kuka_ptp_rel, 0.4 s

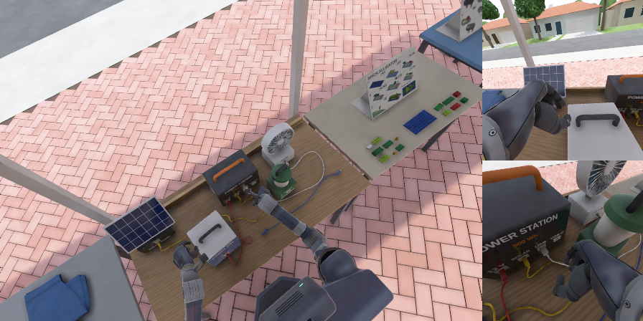R joints 25 35 -38 96 4 -96 83, 571 -199 96, 27 40 -88, 52 -83 -22, 15, tips 17 25 107, 17 69 108, 6 43 75, -10 40 66, -21 39 59. L joints 41 55 -39 124 34 -100 62, 501 175 303, 37 -41 -84, -91 -36 -22, 10, tips 15 -29 123, 16 -64 124, 6 -43 73, -10 -40 65, -21 -39 59. Torso joints 552. Base. Camera 107 25 1426, 46 -20 -87, -59 -80 -13

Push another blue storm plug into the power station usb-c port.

R: PTP_REL {A1 6.83, A2 -1.57, A3 3.42, A4 4.15, A5 15.03, A6 -0.74, A7 -16.50}
R: GRIP(15.6)
L: PTP_REL {A1 -7.50, A2 -4.40, A3 -10.22, A4 7.04, A5 -9.17, A6 -2.99, A7 10.21}
L: GRIP(2.0)
L: SET_thumb({thumb_x 0.5, thumb_y -0.6, thumb_z 0.4})
L: SET_index({index_x 0.3, index_y 1.1, index_z -0.1})
SET_torso({t1 -1.2})
